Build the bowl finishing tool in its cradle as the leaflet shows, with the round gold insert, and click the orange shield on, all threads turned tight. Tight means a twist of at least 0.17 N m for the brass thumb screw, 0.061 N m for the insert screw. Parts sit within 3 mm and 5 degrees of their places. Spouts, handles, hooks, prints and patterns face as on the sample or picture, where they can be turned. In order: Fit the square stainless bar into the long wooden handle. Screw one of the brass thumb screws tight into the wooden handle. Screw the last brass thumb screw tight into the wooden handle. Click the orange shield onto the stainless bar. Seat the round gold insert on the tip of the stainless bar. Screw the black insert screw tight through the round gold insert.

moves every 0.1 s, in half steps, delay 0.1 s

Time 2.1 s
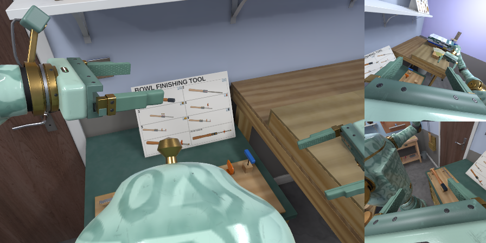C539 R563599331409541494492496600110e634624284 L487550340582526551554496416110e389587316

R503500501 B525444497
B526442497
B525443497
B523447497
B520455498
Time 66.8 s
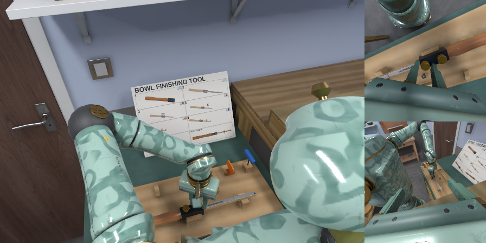C539 R605599351409541496494496600110e677624304 L508680363500600501404499526029e449584350

L500498500500384500500
L500500500500384500500
L499500498500384500500
L499500498502382499500
L499500498502384499500
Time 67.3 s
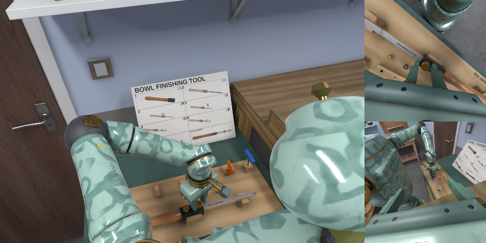C539 R605599351409541496494496600110e677624304 L508680362500600500436500423029e445592349

L500500500500384500500
L500500500500384500500
L500500500500384500500
L499500498500382500500
L499498498500384500500e494526494
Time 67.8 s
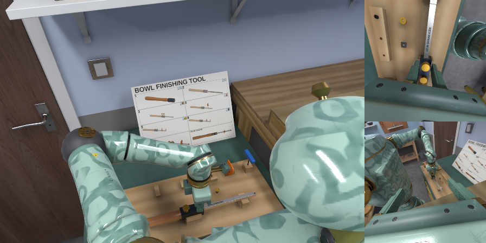C539 R605599351409541496494496600110e677624304 L508680362500600501525501403029e442598348

L499500498502384499500
L499500498502384499500
L499500498500384500500
L500498500500384500500
L500500500500384500500
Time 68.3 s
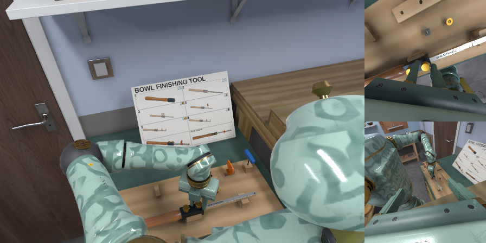C539 R605599351409541496494496600110e677624304 L508680362500600501596500473029e440606346

L499500498500384500500
L499500498500384500500
L499500498500384500500
L502500499500384500500e500526494
L502500499500384500500
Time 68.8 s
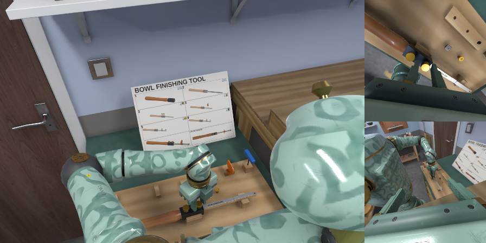C539 R605599351409541496494496600110e677624304 L508680362500600501572499570029e438615343

L500500500500384500500
L499500498498392501500
L499498498500430500500
hold
L500500500500496500500
